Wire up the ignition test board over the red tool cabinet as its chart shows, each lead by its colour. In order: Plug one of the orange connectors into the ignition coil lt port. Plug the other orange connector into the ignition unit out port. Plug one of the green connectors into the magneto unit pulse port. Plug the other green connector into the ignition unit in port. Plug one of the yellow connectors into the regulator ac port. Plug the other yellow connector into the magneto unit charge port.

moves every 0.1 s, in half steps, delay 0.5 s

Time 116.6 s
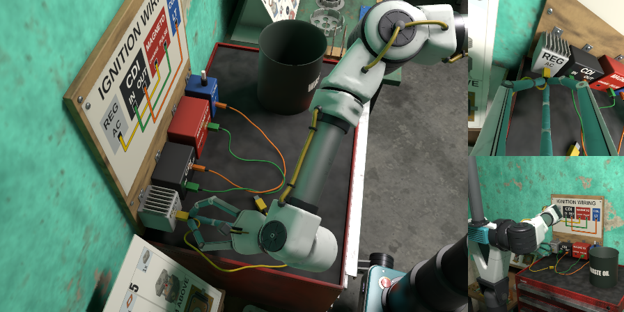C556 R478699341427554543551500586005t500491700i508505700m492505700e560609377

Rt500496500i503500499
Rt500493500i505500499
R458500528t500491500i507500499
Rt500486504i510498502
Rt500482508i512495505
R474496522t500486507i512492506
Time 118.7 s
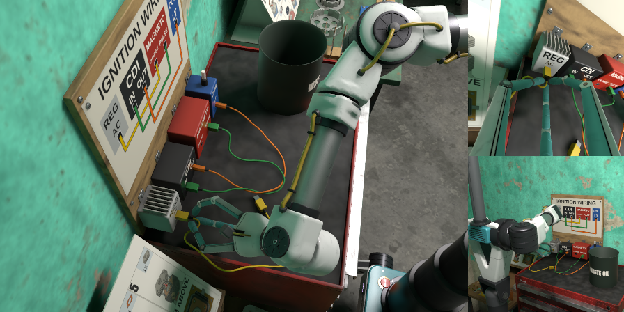C556 R479699340427553544551500586009t500489700i510508699m493505700e560609376

hold
Rt500481500
Rt500489500i496497500
Ri495496499
Ri494495498
R502498498i493495497
hold
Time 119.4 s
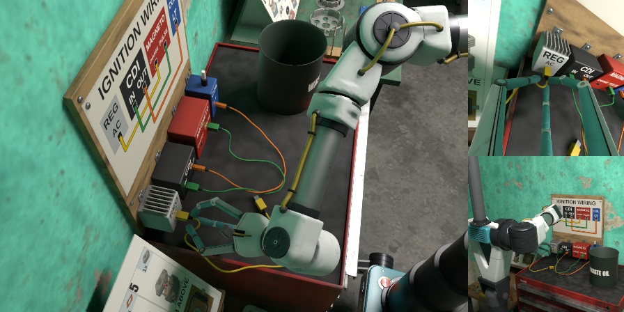C556 R479699340427553544551500586019t500473700i509506700m493505700e560609376

Ri493495496
Ri493495496
Ri493495496
hold
Ri495496497
Ri497497498
R508490495i498497500
R518474494i499498501
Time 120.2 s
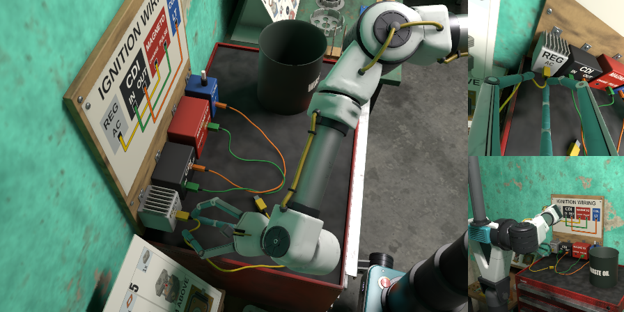C556 R479699340427553544551500586022t500464700i506504698m492504700e560609376

R534460495498504498500i500498502
R550452500496510496500i501501501
R569458506493520493500i502502500
R583470513491532491500
R594480518489540487500
R600486522487544487500
R602488523485546485500
R604490523485546485500
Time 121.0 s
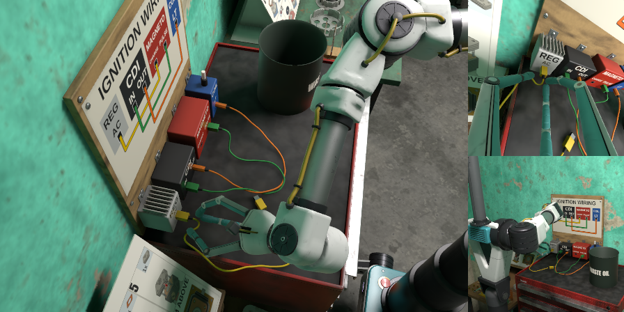C556 R486693340430555546555501584022t500464700i507503700m493505700e560604378

R596494522487546485500
R586502521487542487500e500512520
R566520518491532489500e501502510
R544542518493520493500e501506506
R521552516498510496500
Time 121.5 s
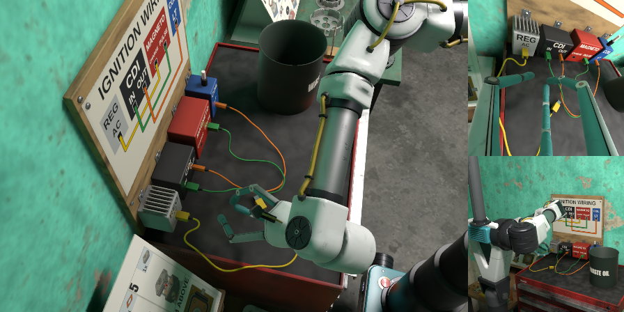C556 R504691345447564556574502567023t500464700i508504699m493505700e560603382

R509546511
R503532506
R502518502
R502508500
hold
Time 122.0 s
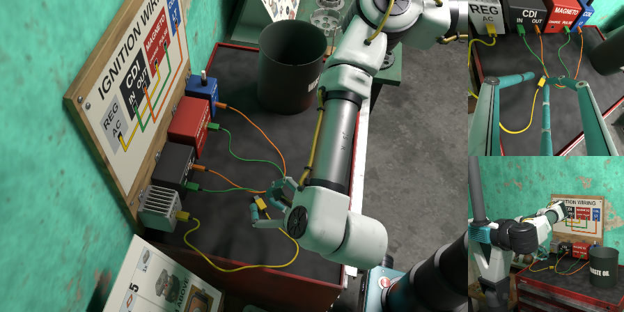C556 R520696350466572561588500548023t500464700i508504699m493505700e560605385

hold
hold
hold
hold
hold
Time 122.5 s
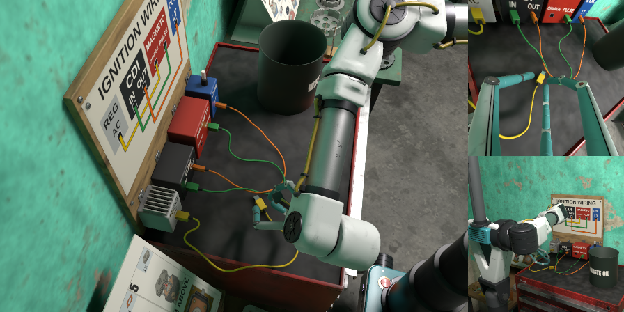C556 R520701351467572561588500547023t500464700i508504699m493505700e560608384

R500498498
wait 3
R501516508
R500532518
R498548524
R496550522500502500500
R497542516
R499532508
